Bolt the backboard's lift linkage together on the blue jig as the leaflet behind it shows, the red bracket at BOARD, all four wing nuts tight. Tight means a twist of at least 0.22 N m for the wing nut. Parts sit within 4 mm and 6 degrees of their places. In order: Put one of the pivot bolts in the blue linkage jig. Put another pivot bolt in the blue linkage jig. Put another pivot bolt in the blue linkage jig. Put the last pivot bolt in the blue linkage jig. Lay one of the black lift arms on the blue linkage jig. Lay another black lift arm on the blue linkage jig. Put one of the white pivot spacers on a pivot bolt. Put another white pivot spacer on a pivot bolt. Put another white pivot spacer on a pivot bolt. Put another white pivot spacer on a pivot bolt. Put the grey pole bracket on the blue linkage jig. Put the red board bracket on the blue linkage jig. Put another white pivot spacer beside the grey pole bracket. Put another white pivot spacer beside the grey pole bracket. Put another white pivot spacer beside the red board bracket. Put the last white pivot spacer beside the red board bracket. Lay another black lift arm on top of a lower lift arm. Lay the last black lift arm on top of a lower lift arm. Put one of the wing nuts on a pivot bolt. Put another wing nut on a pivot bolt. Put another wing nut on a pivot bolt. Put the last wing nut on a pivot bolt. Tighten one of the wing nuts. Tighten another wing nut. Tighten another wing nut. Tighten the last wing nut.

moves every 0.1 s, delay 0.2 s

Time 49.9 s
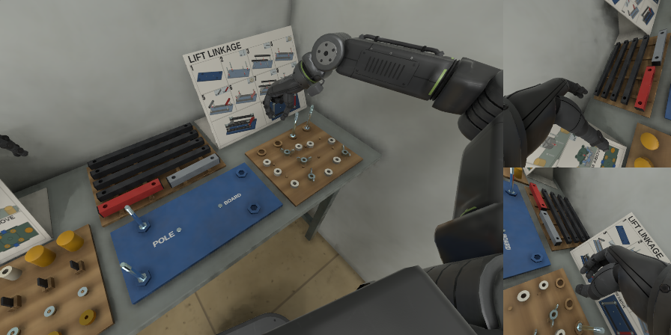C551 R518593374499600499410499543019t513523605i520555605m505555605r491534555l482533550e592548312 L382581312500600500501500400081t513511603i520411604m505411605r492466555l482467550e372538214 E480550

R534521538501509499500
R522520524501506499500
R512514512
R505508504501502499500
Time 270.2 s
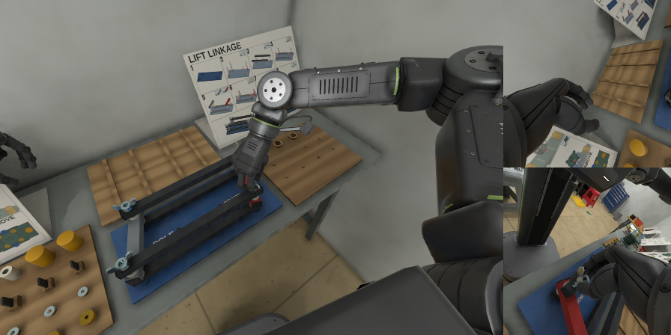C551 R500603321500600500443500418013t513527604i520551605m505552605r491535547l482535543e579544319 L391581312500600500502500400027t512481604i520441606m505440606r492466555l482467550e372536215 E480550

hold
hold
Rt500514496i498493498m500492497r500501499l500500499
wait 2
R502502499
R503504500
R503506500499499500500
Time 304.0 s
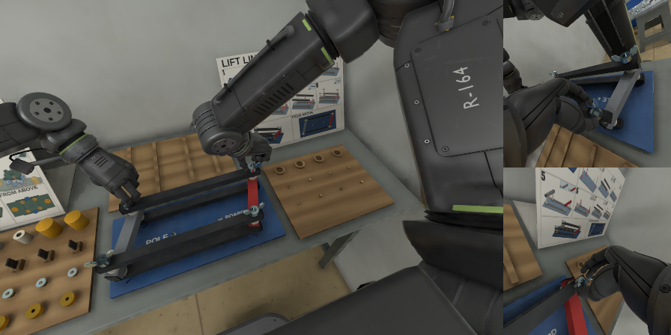C551 R498605338499600500569500572022t512522605i520557605m505556605r492534555l482533550e540513315 L429605312500600500409500542023t512479605i520444605m505443605r492466555l482467550e384545257 E480550

R501495499500468500500e514487493 L500495499500468500500
R501491498500446500500t501502500e540491495 L499491499500445500500i501500500
R500489495499431500500m500501500e573512504 L498488499500431500500t500499500i500499500
R500488495500428501500t500499501e595538508 L499487498501428500500t501501500
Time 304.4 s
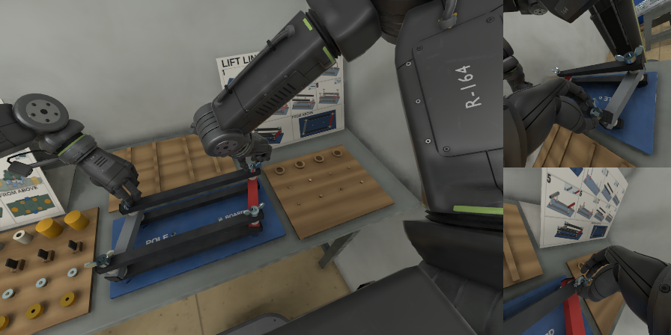C551 R498605338500600500565500576021t513522604i520557605m505556605r492534555l482533550e541511314 L429605312500600500407500536022t512478605i520445605m505443605r492466555l482467550e383545254 E480550

R501489497500431501500e599555505 L500488499501431499500
R503491499501435501500e589561497 L501489499501435499500i500499500
R504493499501440501500e572555490 L501492498501440498500e501471480
R504496500501443502500e555544487 L501495496501444499500e500488488
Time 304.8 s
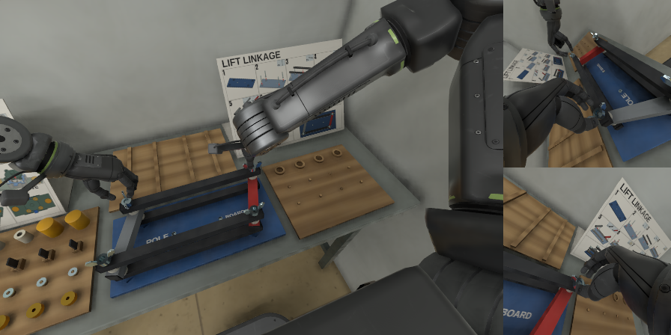C551 R498602337501600498494502600021t513523604i520557605m505556605r492534555l482533550e568519316 L428601313498600499408498461021t512477604i520444605m505443605r492466555l482467550e377538240 E480550

R504498500501445502500e537528487 L502498496501445499500e496510496
R503499500501444502500 L500498498502444500500e497517506
R502499500500443502500 L499498500502442500500
R502498501500441502500 L500498500502440500500e511499532
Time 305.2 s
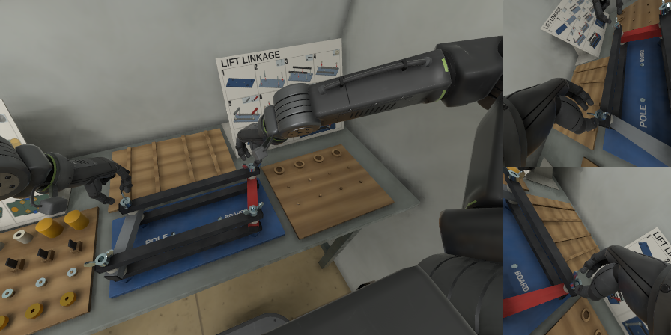C551 R498600336502600499430502572022t513522605i520557605m505557605r492534555l482533550e587534312 L428599312499600498455498411022t513478604i520443605m505443605r492466555l482467550e376532234 E480550

R501498501500438502500 L501499499501436501500e523483546
R502498501499434502500 L502499498501433501500e540462556
R501499500499429502500 L502499498500429502500e560444561
R501499500498427502500 L501499498500428502500e575437557
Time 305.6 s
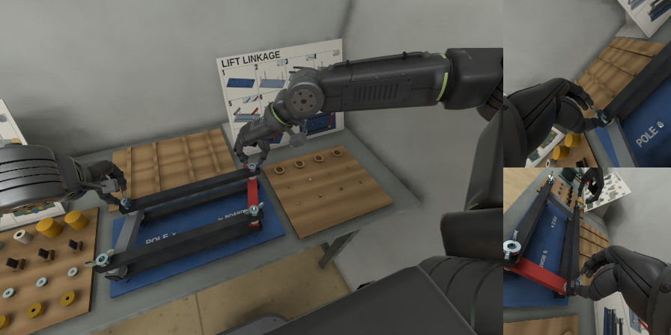C551 R500600337502600501400502504022t513522605i520557605m505557605r492534555l482533550e589538312 L428599312501600499529499404022t513478604i520443605m505443605r492466555l482467550e379533242 E480550

R500500499498431502500e452509524 L500499498500431503500e581444548
R500501499498437501500e447492520 L500500498500436503500e579456538
R499506498499451500500e451479514 L501505498500450502500e563474529
R499513499499471500500e465484508 L501512498500470501500e540492522
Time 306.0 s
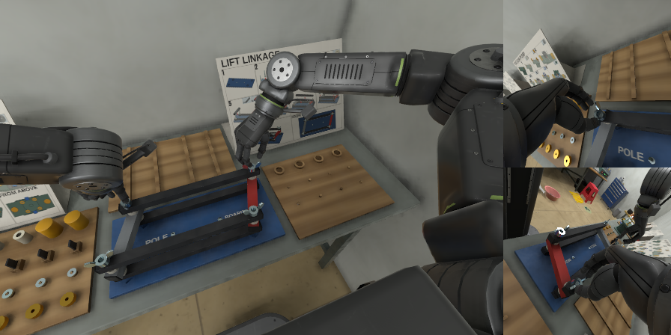C551 R500600337500600501429501429022t513522605i520557605m505557605r492534555l482533550e577544319 L428600311502600500590498456022t513478604i520443605m505443605r492466555l482467550e399515260 E480550

R499515499500501499500e492496502 L500515498499500501500e515500511
R499511498500534499500 L498512499499533501500e489501494
R500505497500558499500e545506485 L498506499499558500500e465504478
R500501497500571500500e552500479 L500502498500571499500e436520463
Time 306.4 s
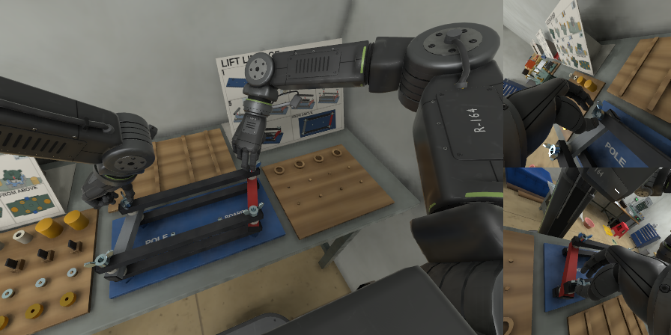C551 R500604337500600500462500407022t513522605i520557605m505557605r492534555l482533550e566539323 L429603311500600500600500495022t513478604i520443605m505443605r492466555l482467550e415508268 E480550

R498499497500573501500e548497477 L501500498500573499500e419540453
R497498498500570501500 L500499499501570499500e419555446
R496498499500565502500e519473482 L498499501502565500500i500502500e430561443
R497498499500559502500e507469486 L497499501502558500500i500503500e447557447
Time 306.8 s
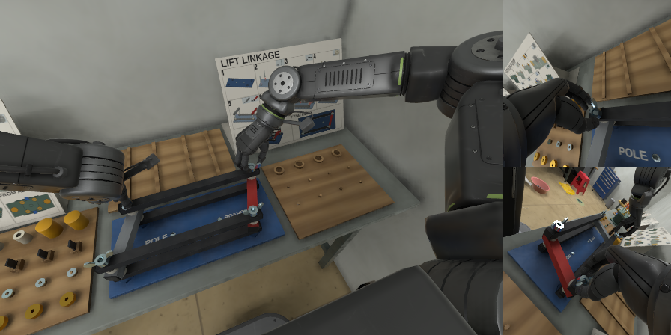C551 R500606337502600501410502456023t512522605i520557605m505558605r492534555l482533550e581539317 L428605311501600498571499430023t513478604i520442605m505443605r492466555l482467550e398513258 E480550

R498498497500552502500e503481492 L498499501502553500500e462550455
R498498497500549502500m500498500 L498499501502550500500i500503500e476536465
R498498499501550502500 L499500501501550499500
R498497501502552501500 L499499501501552499500i500503500
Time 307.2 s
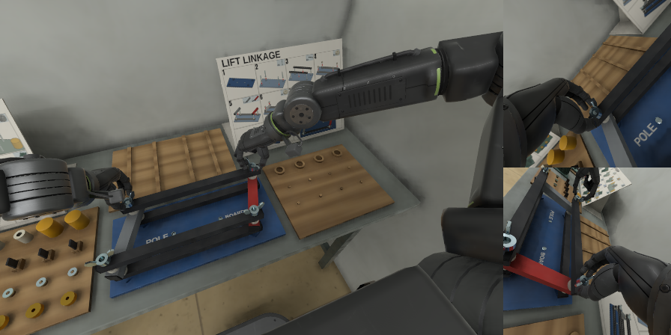C551 R499606337502600499403502525023t512522605i520557605m505558605r492534555l482533550e586531312 L428605312500600498509499400023t513478604i520442606m505443605r492466555l482467550e379532241 E480550

R498498502502554501500e481503513 L499499502501553499500t499499500
R499498503501556501500t501501499 L500498503502555499500
R499498503501558501500m499498499 L501498502502557498500i500502499
R499499502501562500500e443484518 L502498501501562498500e504524524
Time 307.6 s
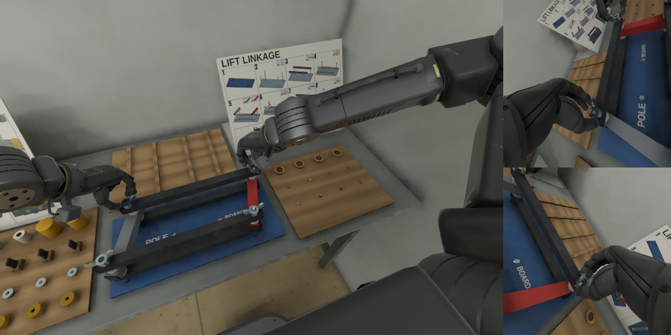C551 R499605336501600499434501575023t512522605i520557605m506557606r492534555l482533550e584532314 L428605312499600498451498413023t513478604i520443606m505443605r492466555l482467550e375536235 E480550

R499499501501567499500e422463511 L503498500500568498500
R500499501501572498500e406447499 L504497500500573498500
R502498501501575498500e401445486 L504498499500575498500e526511554
R502497501501564498500e418459481 L504498499500563498500e526502547
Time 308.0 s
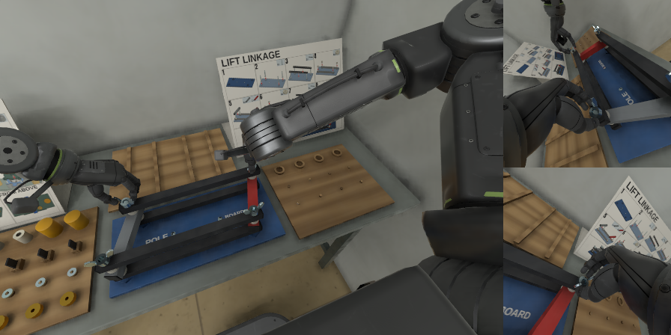C551 R498605337499600498488501599023t512521604i520557605m505557605r492534555l482533550e567527319 L428605313498600499410498456023t513478605i520443605m505443605r492466555l482467550e376543242 E480550

R502497500501541499500 L504498499499539498500e519498530
R501497499501519499500 L503497499
Rt501502501
Lt498498499
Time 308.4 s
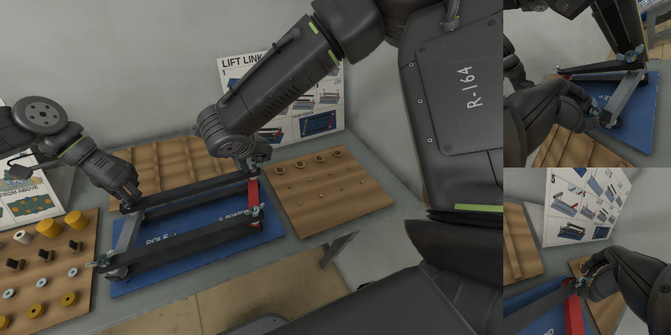C551 R499606338499600500566501576023t512521604i520557605m505556605r492534555l482533550e541512315 L429605312500600500407500537022t513478605i520444605m505443605r492466555l482467550e384545256 E480550

R501499499
hold
hold
Rt502502499
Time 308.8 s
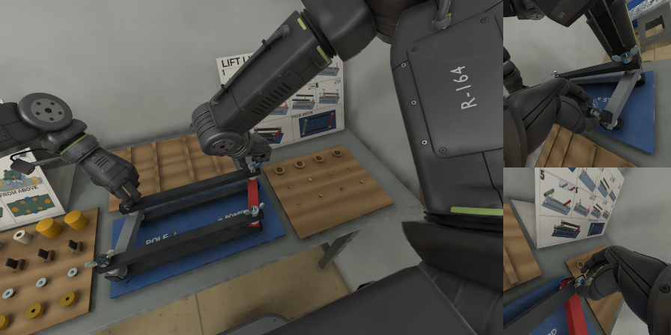C551 R498605338500600500569500572022t512522605i520557605m505557605r492534555l482533550e539512314 L429605312500600500409500541023t513479605i520444605m505443605r492466555l482467550e385545257 E480550

Lt499498500
Rm501499499 Li499500500
hold
hold
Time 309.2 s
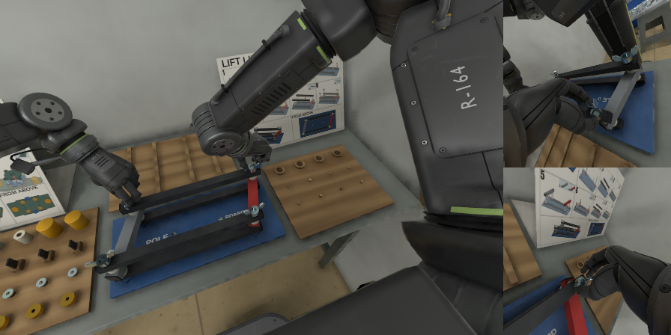C551 R499605338500600500569500572022t513522605i520557605m505557605r492534555l482533550e539512314 L429605313500600500409500541022t512478604i520444605m505443605r492466555l482467550e385545257 E480550

R501496499500475500500t500501500m500499500e513492496 L500495500501476501500
R501493499500451500500e534490495 L500492500501451501500i501500500
R501489496500432500500m499500501e567505502 L499488498501432501500t499498500
R500487494500427501500e592531508 L499487497500427499500t501500500
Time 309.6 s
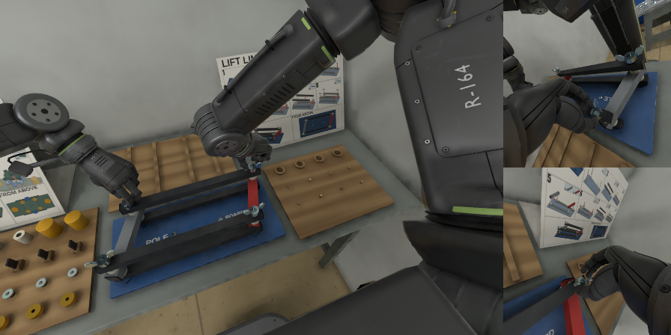C551 R499605338500600500559500581022t513522604i520557605m506556605r492534555l482533550e539511314 L429604313499600500404499528021t512477604i519444605m505443605r492466555l482467550e384544256 E480550

R501488496500429501500t499499500m500501500e600550507 L500488498501429498500t501501500i500499500
R502490499501434501500e593560500 L500489499501434498500
R503493500501440501500e578559493 L501492499501440499500
R504495500501445501500e559546488 L501495497501446499500e507466489
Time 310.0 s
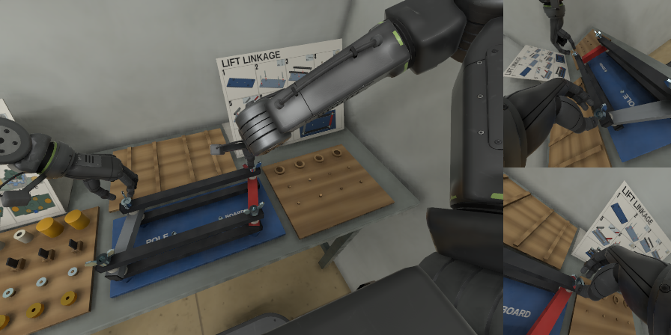C551 R498601337501600498490502599021t513523604i520557605m505556605r492534555l482533550e565517316 L428601313498600499410498457021t512477604i520444605m505443605r492466555l482467550e377537241 E480550

R504497499501448501500e540527487 L501497496501449499500e502489495
R503499499500449501500e525512489 L501498496501450499500e495515500
R501499499500447502500e515512493 L500498498502446500500e496520510
R501499501500444502500e508522500 L499498499502443500500
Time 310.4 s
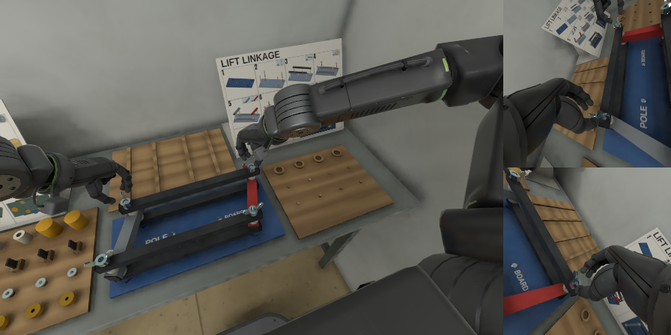C551 R498600337502600499430502571022t513522604i520557605m506557605r492534555l482533550e586533313 L428599312499600498455498410022t512478604i520443605m505443605r492466555l482467550e378527235 E480550

R502499501500440502500 L500498500502438501500
R503499501499436502500 L502499499501435501500e528481549
R502498500499431502500 L503499499500431501500e549458558
R501498500498427502500 L502499498500428501500e570441559
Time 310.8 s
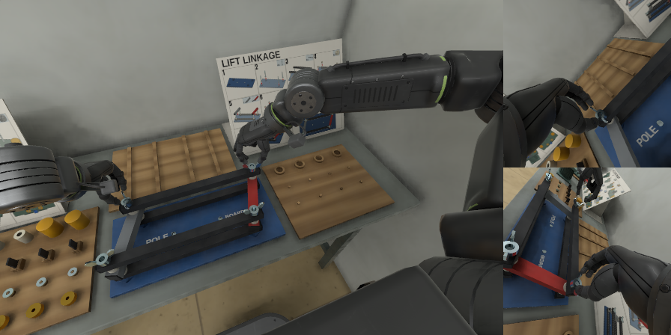C551 R500600337503600501400503506022t513522604i520557605m506557605r492534555l482533550e590538312 L428599312501600499528499404022t512478604i520443605m505443605r492466555l482467550e379531240 E480550

R500499499498429502500 L500499498500429502500e581440553
R500501499498434502500e450502523 L500500497500434503500e582451543
R499503498498441501500e445480518 L500502498500440502500e567472534
R499509499499459500500e454477512 L501508498500458502500
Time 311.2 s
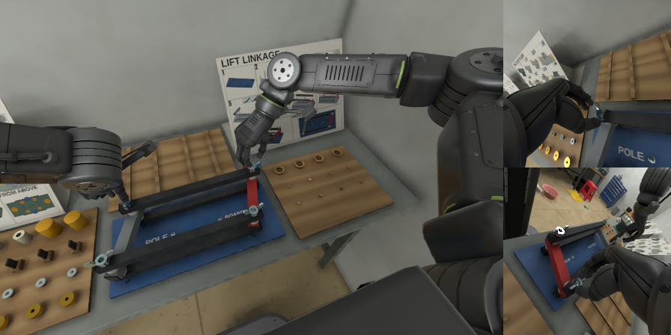C551 R500600337501600501428501431022t513522604i520557605m506557605r492534555l482533550e580545318 L429600311502600500589498454022t512478604i520443605m505443605r492466555l482467550e397515258 E480550

R499514499500480499500e472485506 L500515498500479501500
R499514499500514499500e503495498 L499515498499514501500
R499509497500544499500e532503490 L498510499499544500500
R500503497500565500500e551506482 L499503499499565500500e458505472
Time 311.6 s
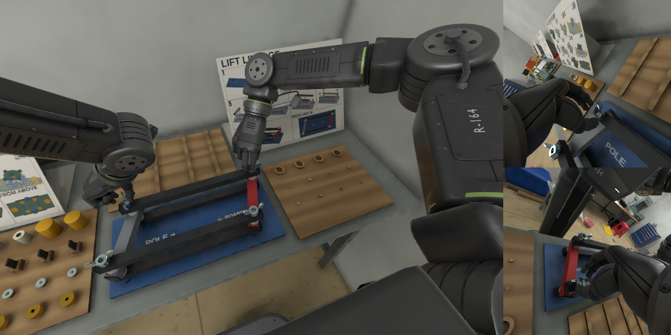C551 R500604337500600500463500407022t513522604i520557605m506557605r492534555l482533550e566539323 L429603311500600500600500496022t512478604i520443605m505443605r492466555l482467550e414509267 E480550

R500499496500573501500 L500500498500573499500e432525459
R498498497500572501500e545495477 L500500499501572499500e418546450
R496498499500569501500m499499500e531487480 L499500500501568499500i500502500e421558444
R496498499500563502500t501500500e517478484 L498500501502563500500e436560444
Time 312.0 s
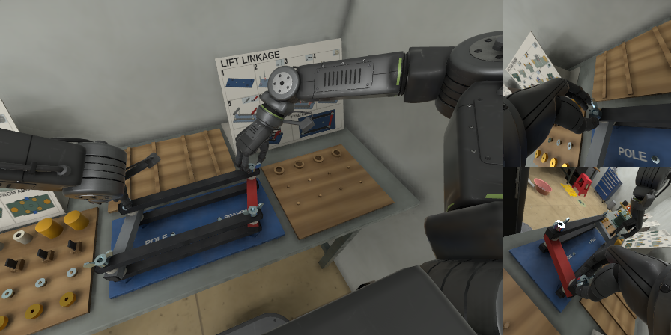C551 R500606337502600501411502454023t512522604i520557605m506558605r492534555l482533550e578540318 L428605311500600499573499432023t513478604i520442605m505443605r492466555l482467550e403511261 E480550

R497498499501557502500m499498500e505474489 L498499501502557500500e453554450
R498497498500551502500t501501500 L498499501502553500500i501503499e467546458
R498498498500550502500 L498500500501551500500
R498498500501552502500t502501500 L499500500501552499500
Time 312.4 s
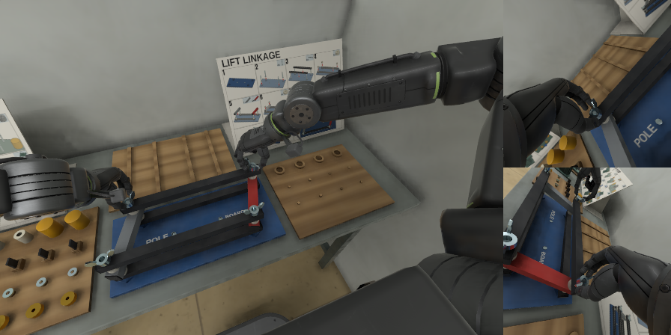C551 R500606337502600500402502517023t512522604i520557605m505558605r492534555l482533550e587533313 L429605312500600499517499401023t513478604i520442606m505443605r492466555l482467550e381529244 E480550

R498498501502554502500m500498499 L500498501501553499500i500502500e495510491
R498497502502556502500e474502515 L501497503501554498500e495522498
R499498502501558501500m500497499 L501498503501557498500
R499498502501561501500e449491519 L501498502501560498500
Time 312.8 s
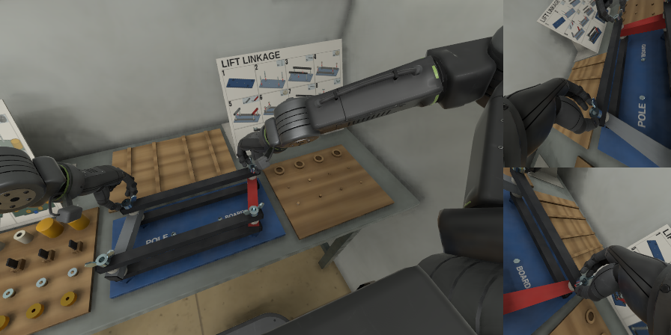C551 R499606337501600499434501575023t513522605i520557605m505557606r492534555l482533550e584532314 L428605312498600498451498413023t513478604i520443605m505443605r492466555l482467550e375536235 E480550

R499499501500566500500e430472514 L502498501501566498500
R500499501500571499500e412453504 L504498500500572498500t499499500i499502500
R501499501501574498500e402445491 L504498499500575498500t498499500e523513552
R502498502501571498500t500502500e408452481 L504498498500571498500e529499553
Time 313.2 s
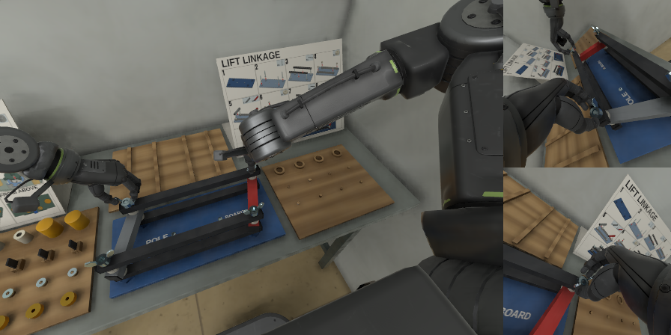C551 R498606337499600498500502600023t513521605i520557605m505556605r492534555l482533550e570529319 L428605313498600499406498467023t513478605i520443605m505443605r492466555l482467550e376544240 E480550

R502497501502550499500e436469482 L504498499500549498500i500502499e524493539
Rm499499500
L502498499499509500500
Rt501503499
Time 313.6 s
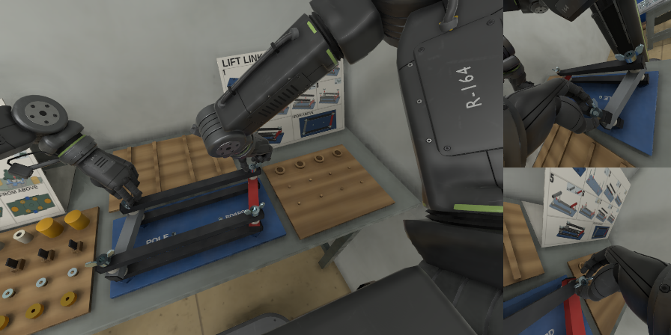C551 R499606338500600500563501577023t512521605i520557605m505556605r492534555l482533550e542513315 L429605313500600501406500534022t513479605i519444606m505443605r492466555l482467550e384546255 E480550

L501499499
hold
Lt498498499i501500500
R501497499500485500500 L501497499500484501500
R501494499500461500500m500499499 L500494499500460501500i500499500e484494473
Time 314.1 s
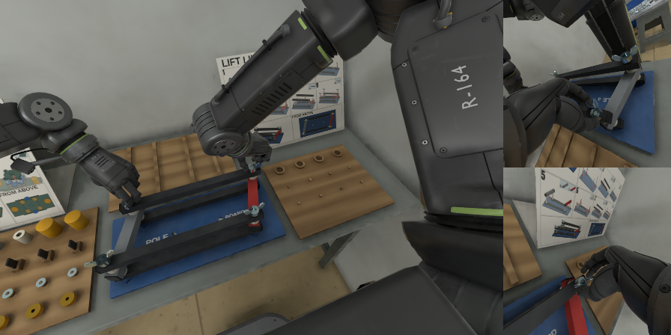C551 R499605338500600500569500572022t512522604i520557605m505556605r492534555l482533550e539512314 L429605312500600500409501542022t513479605i520445605m505443605r492466555l482467550e385545257 E480550

R501490497499440500500t502502500e553499500 L499490499501440501500t498497499e477488456
R500488495499429500500m501501500e582521507 L498487498501429500500t500499500e478481450
R501488495500429500500t500499500e597544508 L499486498501428499500t501500500e483476454
R502490497501433501500e596557503 L500488499501432498500e492470462
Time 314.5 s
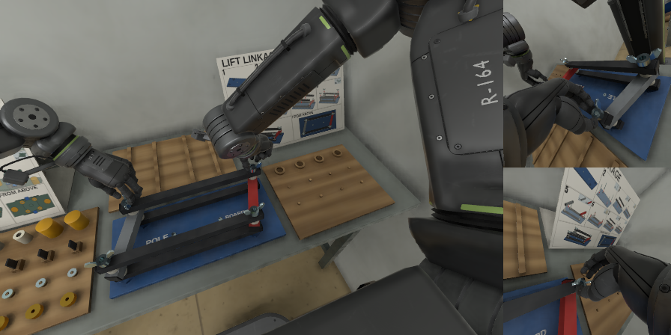C551 R499604338500600499540500592020t513523604i520557605m505555605r492534555l482533550e546510313 L429604313499600500400499507021t511477604i520444605m505443605r492466555l482467550e381543250 E480550

R503492499501437502500e585560495 L501490499501437498500t501501500e501465474
R503494500501441502500e567552489 L501494497501442499500e502474483
R504496500501445502500e548535486 L502496496501446499500e499494491
R503498500501446501500 L501498497501447499500e495514498
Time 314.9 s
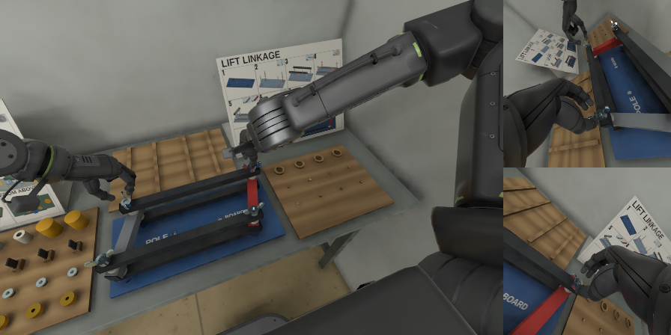C551 R498601337501600498461502592021t513523604i520557605m506556605r492534555l482533550e576525315 L428600313498600499426498432021t512477604i520444605m505443605r492466555l482467550e376534236 E480550

R502499499500445501500e518511492 L500498499502445500500
R501499500500444502500e512522498 L499498499502442500500
R502499501500441502500 L500498499502439501500
R503499501499437502500 L502499499501436501500e525482547
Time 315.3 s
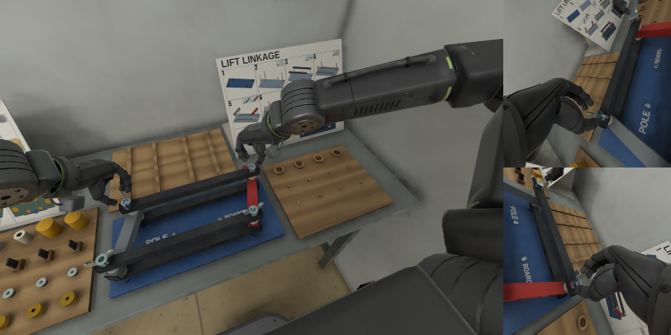C551 R499600336502600500413502550022t513522604i520557605m506556605r492534555l482533550e589534312 L428600312500600498480498402022t512478604i520444605m505443605r492466555l482467550e376534235 E480550

R502498501499432502500 L502499499500432501500e543460557
R501498500498428502500 L502499498500428501500e564442561
R500499499498428502500 L500499498500428502500e577438556
R500500499498433502500e451505523 L500499498500432503500e581446546
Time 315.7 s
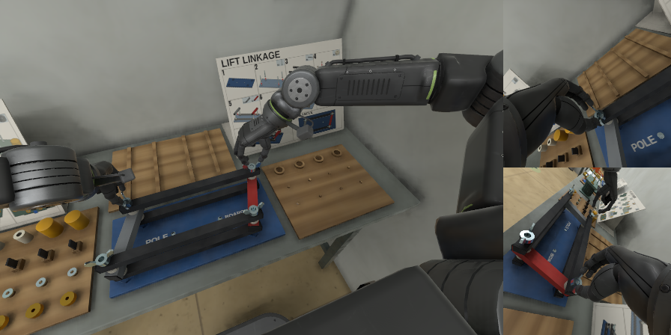C551 R500600337503600501402503480022t513522604i520557605m506556605r492534555l482533550e587542314 L429600311502600499551498414022t512478604i520444605m505443605r492466555l482467550e383529248 E480550

R499502498498439501500e445484519 L500500498500438503500e575462536
R499508498499455500500e452476513 L501506498500454502500e554483527
R499514499499475500500e468484507 L501514498e530500520
R499514499500507500500e497494500 L499515498499505501500e508503508
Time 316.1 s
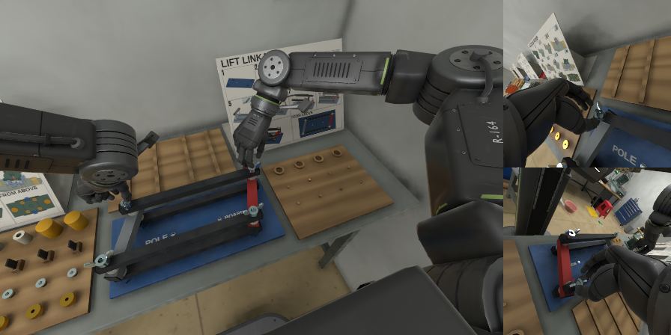C551 R500601337500600501446500416022t513522604i520557605m506556605r492534555l482533550e573544321 L429600311501600500597499476022t512478604i520444605m505443605r492466555l482467550e407511264 E480550

R499509498500539500500e527502492 L498510499499533500500e492498493
R500503497500562499500e548505484 L499504499500554500500e472499479
R500500497500572500500 L500500498500563500500e451510469
R498498497500573501500e546496477 L500500498500564500500e435527462
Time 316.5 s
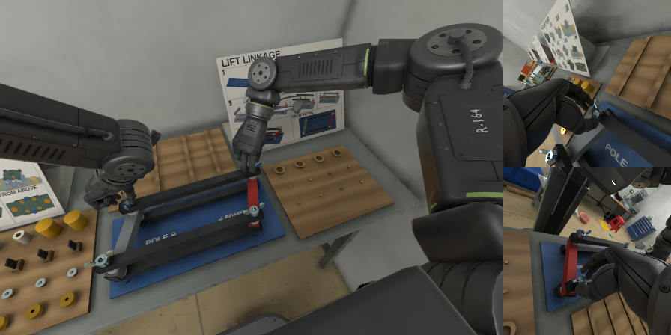C551 R500605337500600500450500414022t513522604i520557605m506556605r492534555l482533550e569539322 L429604311500600500599500483022t512478604i520444605m505443605r492466555l482467550e414509267 E480550

R497498498500570502500e535490479 L499500500500560499500e430541456
R497498499500564502500t501500501m499498500e521483483 L499500501501559499500t500500501e432552451
R497498499500557502500t502500501e512485489 L500500501501561499500i501503500e440557446
R498498499500548502500m498497499e507496494 L500500501501564500500i501504500e450557446
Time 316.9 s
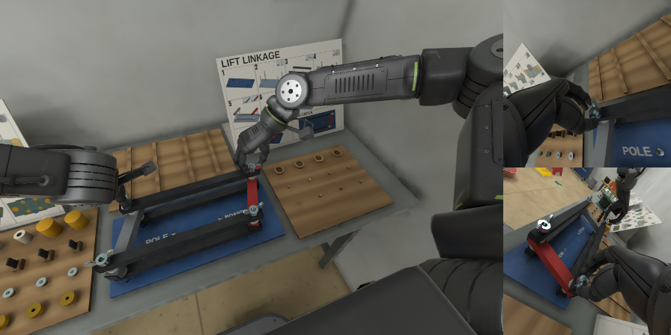C551 R500606337502600500402502479023t511522604i520557605m506558605r492534555l482533550e585538315 L428605311500600499563499422023t513478604i520441605m505443605r492466555l482467550e395515256 E480550

R498499500500541502500e506509499 L500500501501566500500e464553453
R499498502501532502500t505502500m498496499 L500500501501564499500i501504499e478537467
R500498502501521502500m498496499 L500499501502558499500i500504499
Rt507504499 L502498501502550498500t499500499i501505499
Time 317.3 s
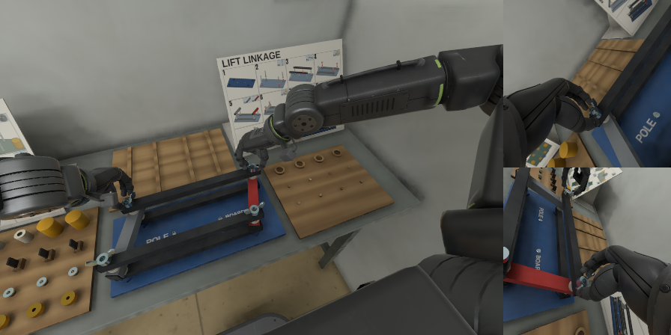C551 R499606336501600499407502537025t509520605i520557605m506558606r492534555l482533550e589536312 L429605312499600498495498400023t513478605i520442606m505443605r492466555l482467550e378533240 E480550

Rt508505499 L503498501502541498500i501506499
Rt509506499m497497499 L504498501501532498500
Rt510507499 L504498500501520498500t495498499i502506499
Rt511507499m497497498 Li502506499
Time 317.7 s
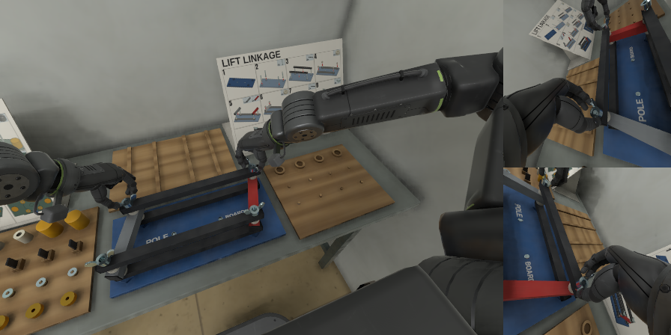C551 R499605336500600499415500553026t508519605i520557605m506557606r492534555l482533550e589537312 L428605312499600499439499421025t516480605i519442606m505443605r492466555l482467550e375539235 E480550

Rt511508499 Lt492496499
Rt511509499 L503498497500502500500t491495499
Rt512509498 Lt490494499
Rt512509498m498496498 Lt489493499
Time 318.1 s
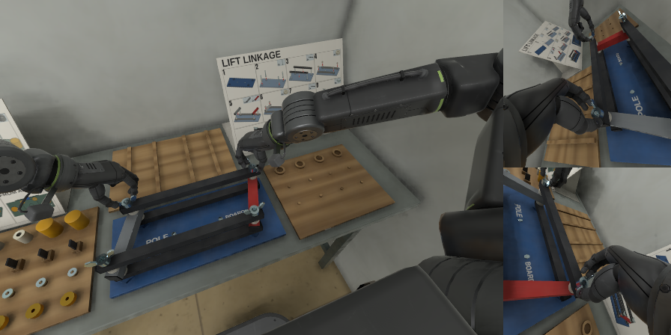C551 R499605336500600499415500553026t509519605i520557605m505557606r492534555l482533550e589537312 L428605313500600501427501432026t518481605i519443606m505443605r492466555l482467550e375541236 E480550

Rt512510498 Lt489493498i502506499
Rt512510498 Lt489492498
Rt512510498 Lt489492497
R501498502501508500500t513511498 L503499498499508500500t488492497i502506498
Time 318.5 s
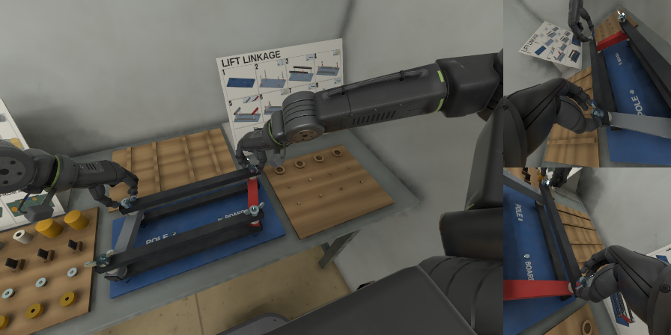C551 R499605336500600499415500553025t510520604i520557605m505557606r492534555l482533550e589537312 L428605313500600501427500432025t516481605i519443606m505443605r492466555l482467550e375541236 E480550

R501498502501517500500m498495498 L502499499499517500500t490492497
R501498502500525500500t512511498 L503499499499525500500t490491497i502506498
R500498502500529500500 L503499499500530499500
R501498502501525500500t512512497m498494497 L503498498500525499500t489490497
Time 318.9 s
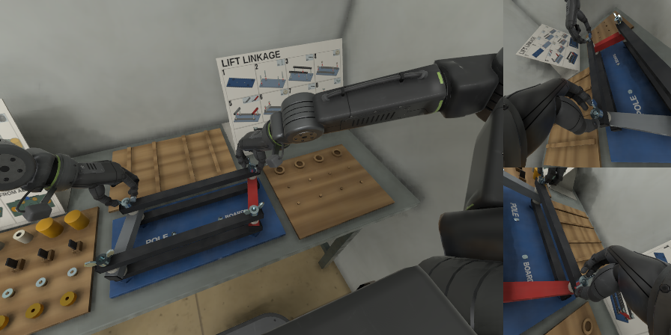C551 R499605336500600500419500558024t512520605i520557605m505558606r492534555l482533550e589538312 L428605313499600500422500437024t513480605i520443606m505443605r492466555l482467550e375542237 E480550

R501498502t513512497 Lt488490497
Rt514513497 Lt487489497
Rm497493497 Lt486489496
Rt516514496 Lt485489496i502508498
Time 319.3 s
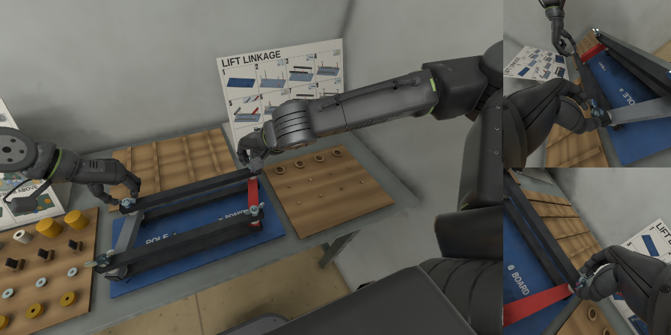C551 R498605336499600500436500577025t510520605i520557605m506558606r492534555l482533550e587539314 L428605313500600501409500459025t516480605i520442605m505443605r492466555l482467550e376545240 E480550

Lt484488496
R502498501500498499500t517515496 L503498498499499500500e501496502
R502498501500486499500m496492497 L502498497499486500500t483488495e499490494
R503496501500475499500t517515495 L502496497499475500500t483487495
R503491501501471500500t517516495m497492496 L502491497500471499500t483487495i501508498
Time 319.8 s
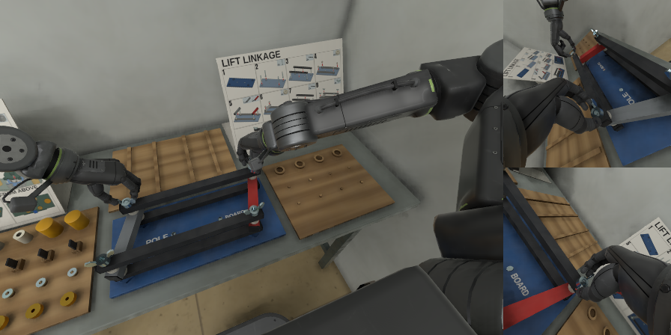C551 R498605336499600500437500578025t510520605i520557605m506558606r492534555l482533550e586539314 L428605313500600501408500460025t516480605i520442605m505443605r492466555l482467550e376545240 E480550

R502486501501472500500e510499493 L502485498500472499500
R501481500501473501500 L502477497501473499500t488488495i500508498
R501480499500472501500t509514495m499491496 L502473494500472500500t491488495
R501484498500468500500t506511496m500492497 L503476488500470500500t499495498i499502499
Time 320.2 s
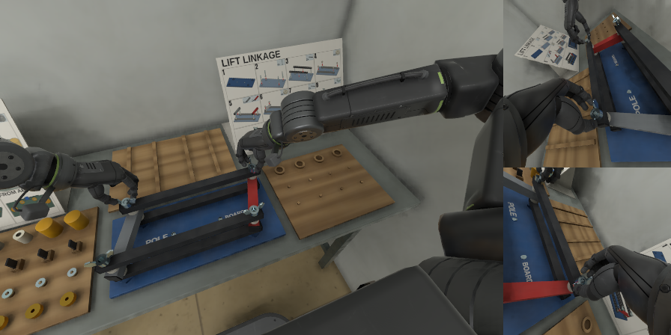C551 R499604336501600500416501554022t518522604i520557605m503558605r492534555l482533550e590538312 L428604312500600500426500433022t508478604i522444605m505443605r492466555l482467550e375540235 E480550

R501489498500465500500t493495502m501503502 L504482484500467500500t510507503i499495501e498492485
R501491496500463500500t489488504m502506503 L504490480500465500500t512510504i499493502
R501491495500462501500t488488504m502506503 L504496481500467500500t510508503
R502492494500461501500m502504501 L503498487501477499500
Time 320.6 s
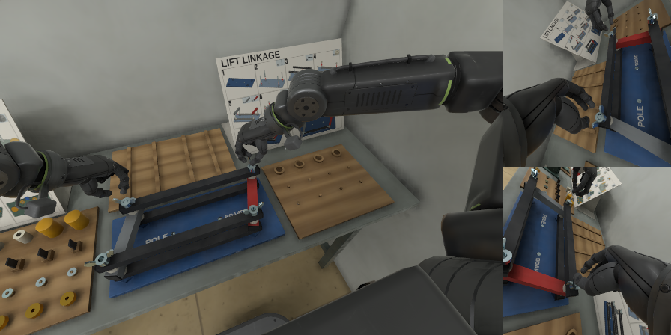C551 R499599337501600500402501520007t525534601i520557605m503550602r492534555l482533550e591538311 L429596309499600500453500412011t503470601i521449604m505443605r492466555l482467550e374535231 E480550

R503493494500461501500t496497501 L502499494
R503494493500461500500e485507511
R503495492500461500500e481502512
R503495492500462500500e479499512
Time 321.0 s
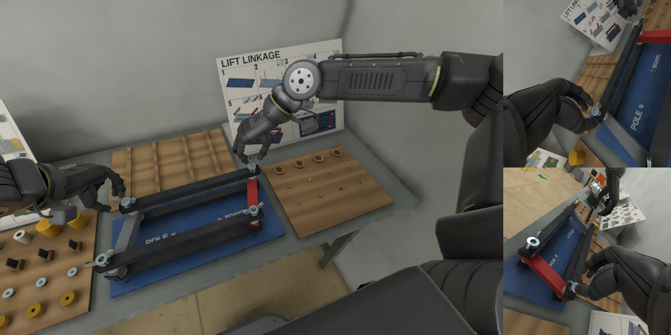C551 R500596335500600500403500476022t514523605i520557605m505557605r492534555l482533550e588542314 L430595305500600501481501402021t512477604i520444605m505443605r492466555l482467550e374535228 E480550

R503496492500462500500e477497512
R504497491500462500500e476498512
R504499491500461500500e474497512
R503501492500461500500e471490511
